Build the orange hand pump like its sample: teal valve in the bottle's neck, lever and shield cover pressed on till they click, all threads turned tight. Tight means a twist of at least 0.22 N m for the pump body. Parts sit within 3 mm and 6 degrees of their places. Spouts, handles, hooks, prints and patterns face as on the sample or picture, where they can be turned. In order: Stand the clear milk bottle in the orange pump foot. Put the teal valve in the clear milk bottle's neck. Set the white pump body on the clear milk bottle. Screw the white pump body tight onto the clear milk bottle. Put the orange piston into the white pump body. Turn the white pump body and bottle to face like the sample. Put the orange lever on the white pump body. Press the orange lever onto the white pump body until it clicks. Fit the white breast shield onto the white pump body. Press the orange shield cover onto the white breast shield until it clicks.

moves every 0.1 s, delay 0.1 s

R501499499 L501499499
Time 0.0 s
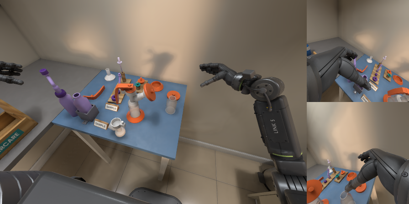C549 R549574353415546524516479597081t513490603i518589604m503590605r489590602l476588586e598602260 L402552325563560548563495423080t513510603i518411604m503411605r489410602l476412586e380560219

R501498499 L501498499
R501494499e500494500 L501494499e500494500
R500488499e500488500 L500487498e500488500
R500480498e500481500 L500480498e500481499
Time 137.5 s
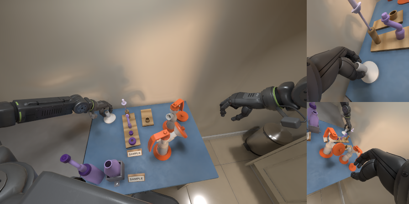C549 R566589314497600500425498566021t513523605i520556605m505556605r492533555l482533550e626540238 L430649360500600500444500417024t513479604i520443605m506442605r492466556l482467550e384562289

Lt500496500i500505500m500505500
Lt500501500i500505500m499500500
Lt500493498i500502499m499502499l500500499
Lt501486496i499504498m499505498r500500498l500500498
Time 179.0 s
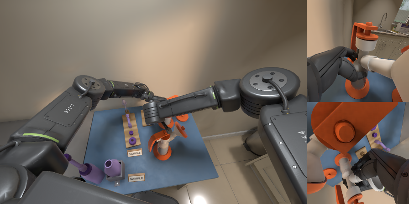C549 R510626338559554560432573502000t511534602i520537604m505540605r492534550l482534546e563549302 L519639354540565435412507453037t516483604i523433606m506434606r492464547l482465543e444572325

R500502505
R501502504i500504501m499499499
hold
hold
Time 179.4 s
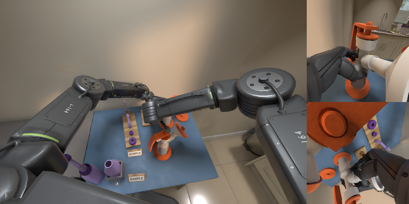C549 R509627339559554560432573502000t511534602i520537604m505540605r492534550l482534546e562550302 L519639354540565436412507452037t516483604i523433606m506433606r492464547l482465543e443572325

hold
Ri501499500m500496499
Rt500502500
R504501503
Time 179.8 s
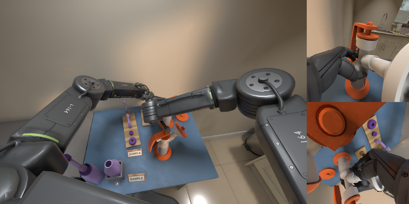C549 R509627339559554560432573502000t511534601i520538604m505541605r492534550l482534546e562550302 L519639354540565436412507452037t517483604i523433606m506433606r492464547l482465543e443572325

R505501504
R506502505
R506502505i499499500
R506502505
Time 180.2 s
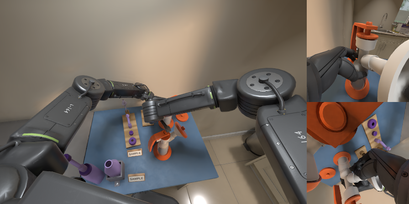C549 R510627340559554560432573502000t511534602i521538604m505541606r492534550l482534546e562550302 L519639354540565436412507452037t517483604i523433606m506433606r492464547l482465543e443572325

R507502505
R508502506
R508502506i499499500
R508502506t500502500
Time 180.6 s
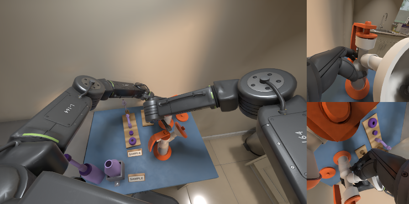C549 R511627341559554560432573502000t511534602i520538604m505541606r492534549l482534546e563550302 L519639354540565436412507452037t517482604i524431606m505432606r492464547l482465543e444572325

R508503506
R508503506
hold
hold
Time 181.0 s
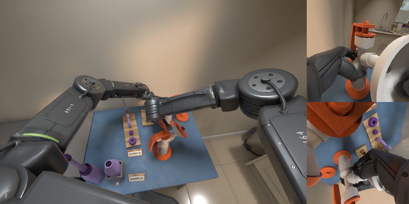C549 R511627341559554560432573501000t511534602i520539604m505541606r492534549l482534546e563550302 L519639355540565436412507452037t517480603i523430606m505430606r492464547l482465543e444572325

hold
R508502504
R510501503
R511500503
R511500503
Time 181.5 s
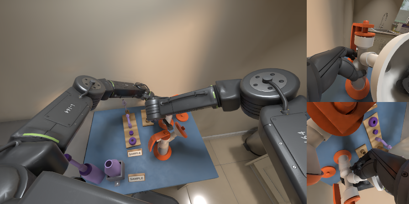C549 R512627341559554561432573501000t511535602i520539604m505541606r492534549l482534546e564550301 L519639355540565436412507452037t518479603i523429606m505430606r492464547l482465543e444572325

R511501503
R510501503
R510502504
R509503505
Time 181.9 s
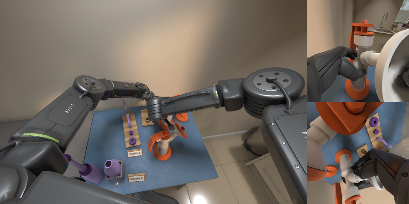C549 R513626341559554561432573501000t511535602i520539604m505542606r492534549l482534546e565549301 L519639355540565436412507452037t519478603i523428606m505429606r492464547l482465543e444572325

R509504505 L497507494
Lt499464481m499532488
R508504505
R508504505
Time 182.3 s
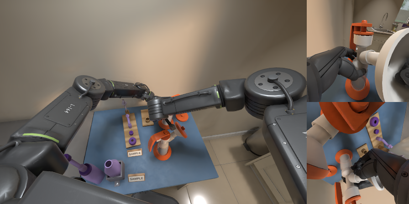C549 R514626341558554561431573501000t511535602i520539604m505542606r493534549l482534546e566549301 L519639355540565436413507452036t519476602i523426606m503428606r492464547l482465543e444572325

hold
Lt499467483m504529489
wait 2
R506504503 L497507494
R504504501t500502500 L496507494
R503504500 L495508493
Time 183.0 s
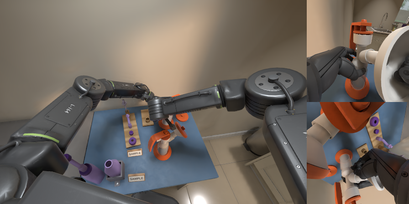C549 R514627341558554561431573501000t511535602i520539604m505542606r493534549l482534546e566549301 L519639354540565435412506452034t519475602i524424605m500431606r492464547l482465543e444572325

R501504499 L494509493
R500504498 L494508492
R500503498 L494508492
R499503497 L494508492
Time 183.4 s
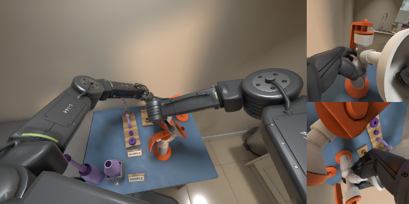C549 R512627340559554561432573502000t511535603i520539604m505542606r493534549l482534546e565550301 L518639354541565436413507452034t519475602i524425605m501431606r492464547l482465543e442572324

R499502497 L493508492
R499502497
R499502498 L494507493
R500502499 L496507494
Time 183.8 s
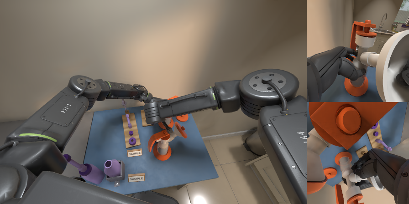C549 R511627338559554560432573502000t511535603i520539604m505542606r493534550l482534546e564550301 L517639353541565436413508452035t518476603i525426605m502431606r492464547l482465543e440571324

hold
Rt500502499i499500500m500497498
hold
hold
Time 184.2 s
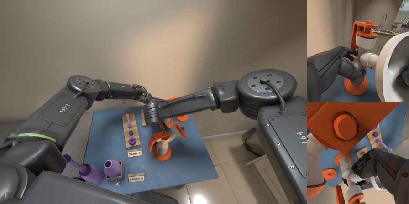C549 R510628338559554560432573502000t511535603i520540605m505542606r492535550l482534546e563550301 L516639352541565436413508452035t517477603i525427605m502431606r492464547l482465543e439571324

R504501501i500496499m499495499
R506502502
R507503502
R508503503i499501501m499497498 L497507495
R508503503
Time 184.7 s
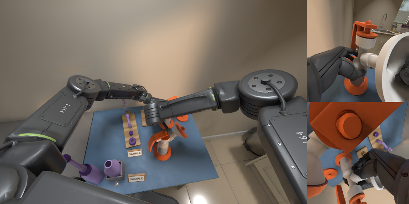C549 R511628338559554560432573502000t511535603i520537604m505542607r493535550l482534546e564551301 L516639352541565436413508452035t516476603i525427605m502431606r492464547l482465543e439571324

R508503503
R507503503 L497508495
R507503504t500502500r499500500
R507503504 L497508494
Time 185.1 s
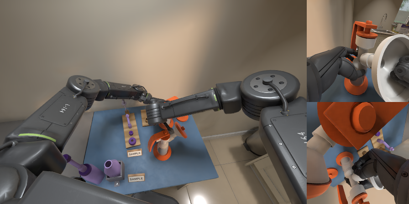C549 R513629338559554560432573502000t511536602i520540605m505543606r493535551l482534546e565551301 L516640352541565436413508452035t516476603i525427605m502431606r492464547l482465543e439571324

R508503505
hold
hold
R507503504
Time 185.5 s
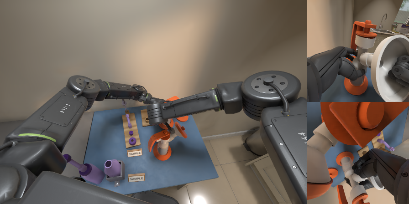C549 R513629339559554561432573501000t511536603i520541605m505543606r493535551l482534546e566551301 L516640352541565436413508452035t516476603i525426605m502430606r492464547l482465543e439571324

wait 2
R506501502t500500501i500500501m500498498r499500501 L498508496
R504500500t500493501i501507501m500505499r499500502l500500501 L500508497
R502500497t500485501i501515501m500514500 L501508497
R499499494t499483501i500518500m500515500l500500502e495498501 L502508498
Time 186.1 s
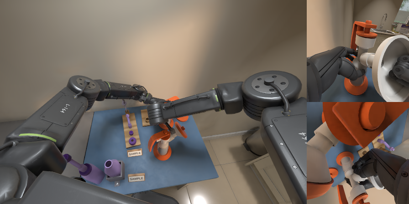C549 R514629339559554561432573501000t511535603i520542606m505545605r492535551l482534547e566551301 L516640352541565436413508452035t516476603i525426605m502430606r492464547l482465543e440571324

R496498491t500487500i500515499m499514499r499500502 L503508498
R494497488i500508499m499509499r499500503
R493495486t501498500m500503500r500500502l500500501
R493493486m500499501 Lt501462480
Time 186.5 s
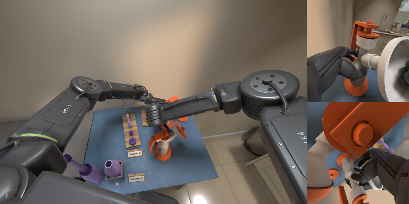C549 R512629336560554559432573502029t511519604i520559606m505561605r491535553l482534549e565551301 L517640353541565436412508452035t517479604i525429605m502433606r492464547l482465543e441572324

R492491486r500499501
R491488486t501500500
R490484486i499500500
R490482487
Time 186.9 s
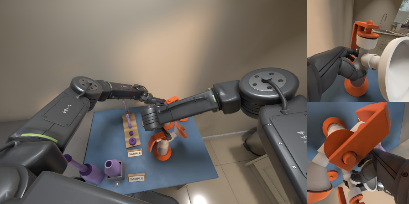C549 R509626331560554559432573502029t512518604i520560606m505560606r491534555l482534549e563549301 L517640353541565436412508452036t517480604i525429605m503434606r492464547l482465543e441572324

R493486491e498498500
hold
hold
R501500500
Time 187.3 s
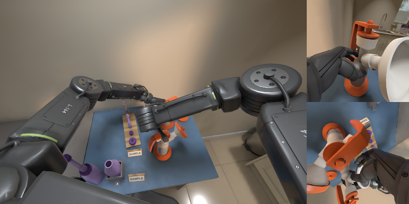C549 R506621328560554559432573502029t512518604i520560606m505560606r491534555l482534549e562547301 L517640353541565436412508452036t517480604i525429605m503434606r492464547l482465543e441572324

hold
hold
R501497500499501502500t500503501i500495500m500495500l501499501e504495499 L500504497
R501493502497502505500t500504501i500494500m500494500e508491498 L500501497t500469488i496524496m501519494
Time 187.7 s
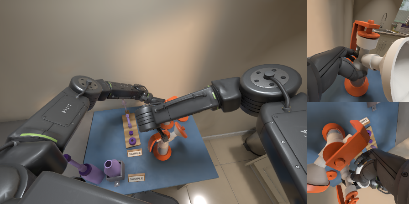C549 R506621328560554559432573502029t512518604i520560606m505560606r491534555l482534549e562547301 L517640353540565436412507452036t518481604i523430606m503435605r492464547l482465543e441572324

R501489503495503509500t500504500e515491497 L500499497t500489498i498508500m501507499
R501485504493504511500t500506500i500494500m500494500 L500498497t500501500i500499500m500499500
R501483504491504514500t500506500i500494500m500494500 L500498497t500501500i500499500
R502481505490505516500i500494500m500494500 Lt500501500i500498500m500498500
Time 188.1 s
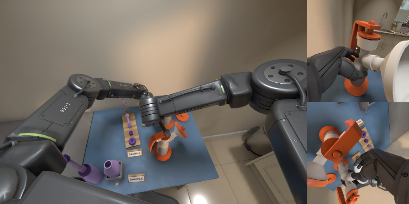C549 R506617328557562554426567501018t512523605i520554606m505554606r491534555l482533550e565544300 L517639352540565436412506452038t518483604i523429606m503435605r492464547l482465543e440570324

R503479506489505517500t500506500i500495500m500495500 L501498497t500501500i500498500m500497500
R503478507489506517500t500503499i500498499m500499499 Lt499506500i499495500m500494500r500501501l500501501
R504479509489506518500t501512496i499494498m500494497r500500499l500500499 L502499498498497501500t497514500i498490500m501487500r500502503l500500502
R505479511489506518500t500503500i500499500m500499500r501500500l500501500 L502499498497494502500t496513500m502486499r500502505l500501503
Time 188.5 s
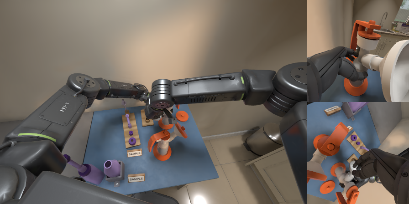C549 R506610330544580540413549498005t512530604i520547605m505548605r491534555l482533550e575544297 L517639352539565435412506452047t518486604i523424606m503429605r492465548l481465543e440570324

R509480514488506518500t501509497i500496498m500495498r500500499l500500499 L503499498495492503500t496509500i498496499m502492499l501502505
R513481518488505517500t502517492i498491496m500492496r500500498l500500498 L503499498495491503500t497494500i498502500m502504500r500500506l501502506
R516483522489506517500t500497501i501502501m500501501r500500501l500500501 L503499498496492502500t498493500i499504499m501506500
R519485526489506517500r500500501l500500501 L502499498497495501500i499505500l500500502
